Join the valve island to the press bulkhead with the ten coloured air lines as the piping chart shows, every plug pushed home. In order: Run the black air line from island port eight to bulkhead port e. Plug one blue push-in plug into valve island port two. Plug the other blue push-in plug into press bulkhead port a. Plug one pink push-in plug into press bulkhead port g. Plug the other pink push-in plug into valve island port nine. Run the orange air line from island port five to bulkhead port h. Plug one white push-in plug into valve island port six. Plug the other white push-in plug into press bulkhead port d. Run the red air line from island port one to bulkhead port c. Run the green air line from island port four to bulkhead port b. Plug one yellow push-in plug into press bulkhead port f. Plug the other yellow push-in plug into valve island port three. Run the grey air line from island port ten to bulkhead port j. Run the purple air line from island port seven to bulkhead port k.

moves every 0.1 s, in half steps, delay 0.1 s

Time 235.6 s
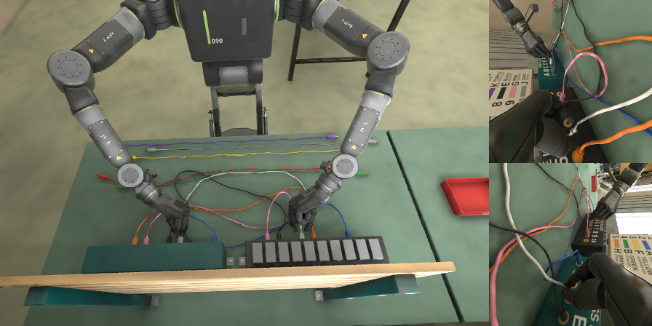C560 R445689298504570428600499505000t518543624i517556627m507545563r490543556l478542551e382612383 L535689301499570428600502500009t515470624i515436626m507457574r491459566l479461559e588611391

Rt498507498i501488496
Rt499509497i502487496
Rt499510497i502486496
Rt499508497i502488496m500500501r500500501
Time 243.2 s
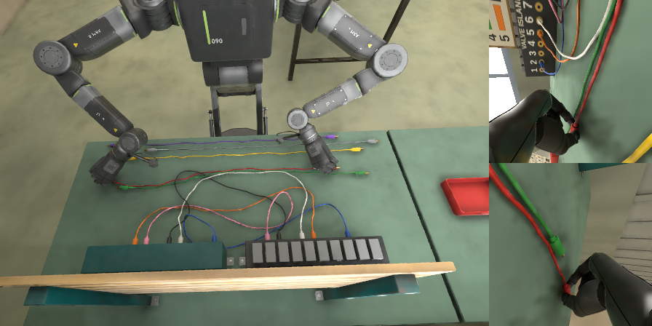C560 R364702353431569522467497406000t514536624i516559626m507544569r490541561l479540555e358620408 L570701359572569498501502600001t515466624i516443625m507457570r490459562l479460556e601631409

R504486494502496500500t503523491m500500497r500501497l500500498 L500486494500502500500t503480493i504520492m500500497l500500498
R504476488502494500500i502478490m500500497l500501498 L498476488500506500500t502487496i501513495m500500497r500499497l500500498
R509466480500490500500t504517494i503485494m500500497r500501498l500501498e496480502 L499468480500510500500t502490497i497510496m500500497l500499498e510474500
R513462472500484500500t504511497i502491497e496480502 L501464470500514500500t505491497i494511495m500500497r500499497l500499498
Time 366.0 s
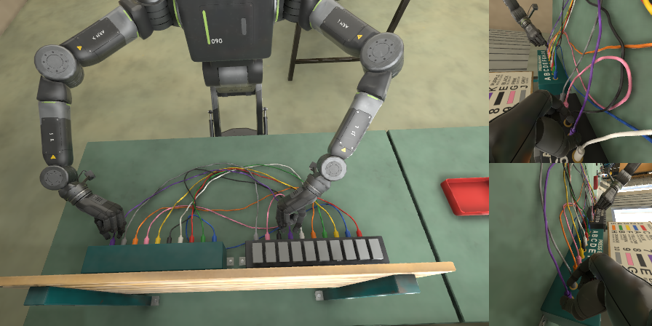C560 R394689297505569428600498505010t515530624i515564625m507544574r490540565l478539559e368615394 L527689301499569428600502501009t515470624i516436625m507457574r490459564l479461559e583609388

R502490504 L502492506r500500502l500500501
R500484508 L502484508
R500474514500502500500 L508474512500498500500
R499470518 L511470516500496500500
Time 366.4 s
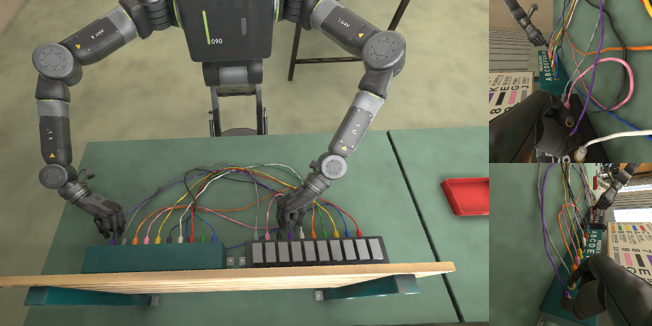C560 R394688298505569428600498505009t515530624i515564625m507544574r490540565l478539559e367614395 L527687301499569428600502501009t515470624i516436625m507457574r490459566l478461560e584608388

R500476514500502500500e483496517 L512478514
Re487518516
Re492530512
Re494530512
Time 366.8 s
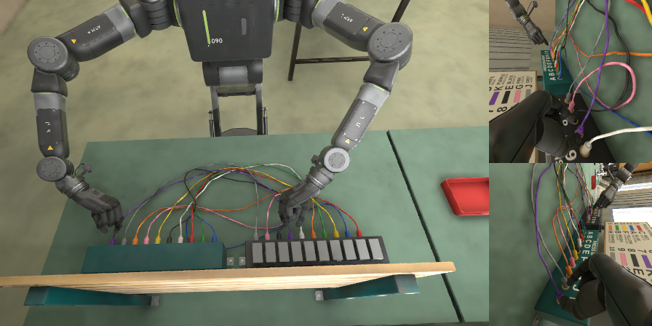C560 R394684300504569428600498504009t515530624i515564625m507544574r490540565l478539559e364613399 L529684304500569428600502502009t515470624i516436625m507457574r490459566l478461560e587605390

Re496528510
Re496530510
R502496502e498530510
Re500532508
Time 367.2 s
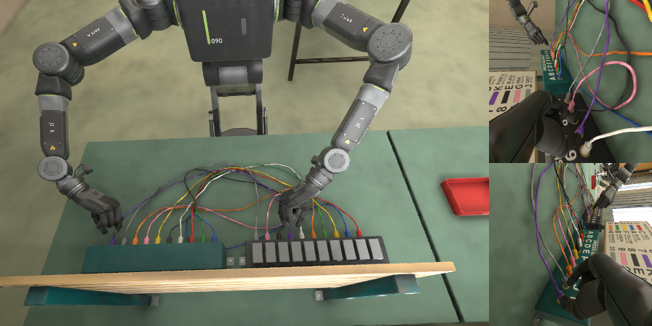C560 R393684300504569428600498504009t515530624i515564625m507544574r490540565l478539559e362618401 L528684303500569428600502502009t515470624i516436625m507457574r490459566l478461560e587605390

Re500532510
Re502532510
Re502530510
Re504532508
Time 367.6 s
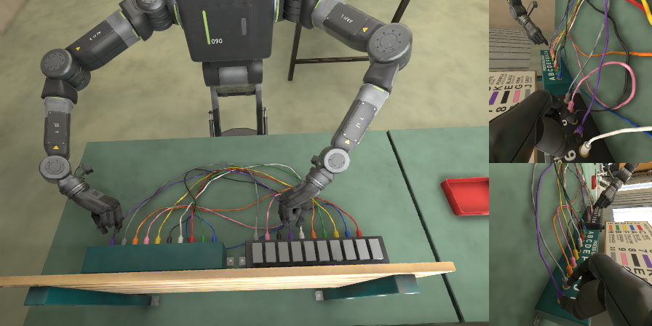C560 R393684300504569428600498503009t515530624i515564625m507544574r490540565l478539559e362626404 L528684303500569428600502502009t515470624i516436625m507457574r490459566l478461560e587605390

Re506536508
Re508534506
Re510534506
Re512536504
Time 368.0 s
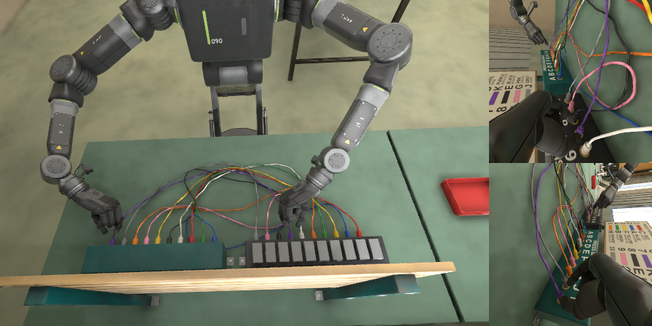C560 R393684300504570428600498504009t515530624i515564625m507544574r490540565l478539559e363634406 L529684303500569428600502502009t515470624i516436625m507457574r490459566l478461560e587605390

Re514536504
Re516536505
Re518538503
R502496502e520538501
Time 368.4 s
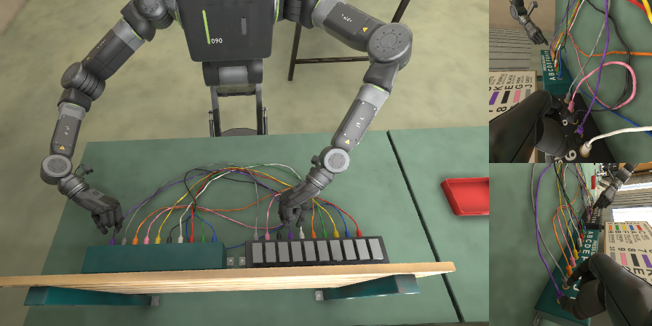C560 R393684300504569428600498504009t515530624i515564625m507544574r490540565l478539559e366641407 L529684303500569428600502502009t515470624i516436625m507457574r490459566l478461560e587605390

Re524538499
Re526538499
Re530538497
Re532538495
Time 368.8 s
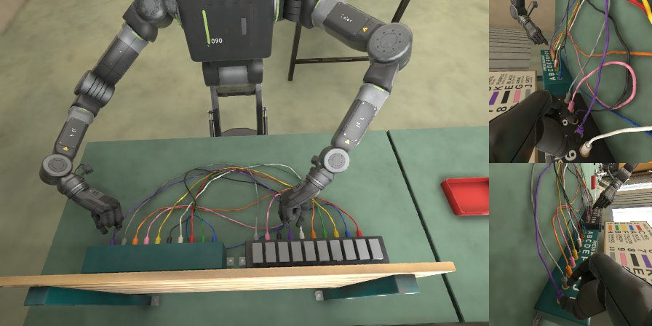C560 R393684300504570428600498504009t515530624i515564625m507544574r490540565l478539559e370647407 L529684303500569428600502502009t515470624i516436625m507457574r490459566l478461560e587605390

R500494504t500496500i500504500e530534497 L504494504t500504500i500496500
R495484516500506500500t500490500i500509500e507526516 L523484519500494500500t500510500i500491500
R491470532500514500500t500487500i500513500e481512539 L547470534500488500500t500513500i499487500
R487466546500520502500e464506557 L569466546500482500500
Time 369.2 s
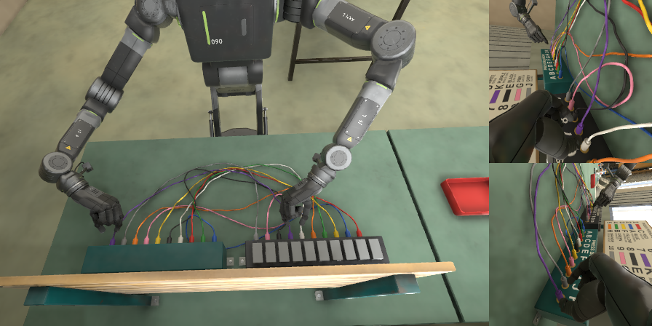C560 R393683301502570428600498501018t515524624i515570625m507544574r490540565l478539559e375654408 L532682305503570428600502505018t515476624i516430625m507457574r490459566l478461560e589604392

R482468549500522502500 L582470551500478500500
R482474549500524500500 L588478553500476500500
R482474547498524498500 L590476551500474500500
R482476549500524500500 L590476551500474500500
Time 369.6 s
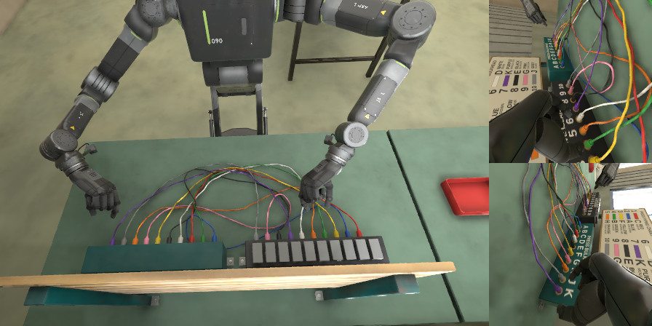C560 R388677312490570429599499484030t515516624i515578625m507544574r490540565l478539559e367655421 L549677316514569429598502521029t515484624i515422625m506457574r490459566l478461560e602601406

R480476549500524500500 L590476551500476500500
R480476549500524500500 L588476551500476500500
R482476551500524500500 L590476551500474500500
R482474549500524500500 L590476551500474500500e533508589
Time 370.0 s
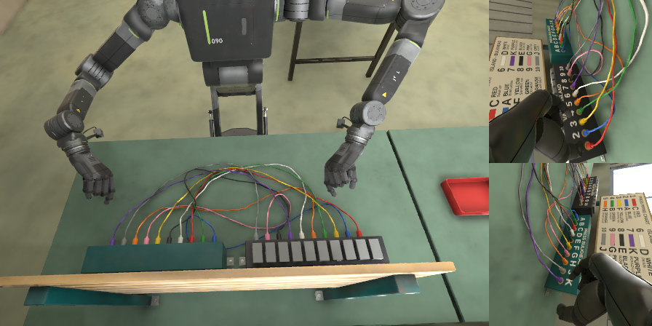C560 R383671323476569432594498465030t515516624i515578625m507544574r490540565l478539559e358650436 L571671328528569433591502540029t515484624i515422625m506457574r490459566l478461560e614599427

R482476547500524500500 L588476549502476500500e529522593
R483478541500522500500 L579480545502478500500e521528587
R485482536500520500500 L567484538500482500500e516530575
R487486526500514500500 L547488528500486500500e508526554
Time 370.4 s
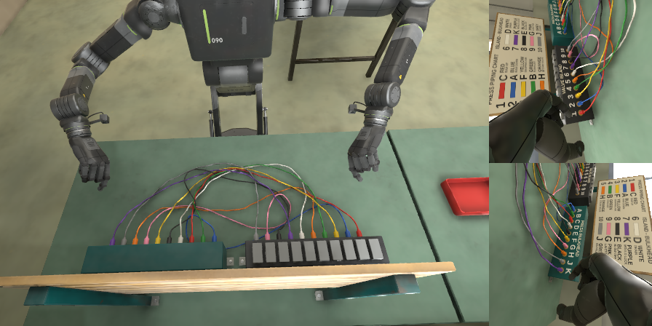C560 R380667332467569436588498452030t515516624i515578625m507544574r490540565l478539559e355647444 L586668337537570438585502553029t515484624i515422625m506457574r490459566l478461560e619603442

R491492516500510500500 L532490515500490500500e505516534
R496496506 L516494507e501510516
R498498500
hold
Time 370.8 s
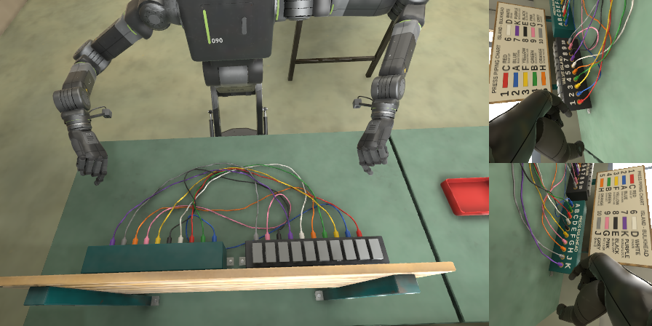C560 R378666335463569438585498447030t515516624i515578625m507544574r490540565l478539559e355648448 L592666341540569440582503558029t515484624i515422625m506457574r490459566l478461560e620607450

hold
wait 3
R500502498 L500500496
hold
hold
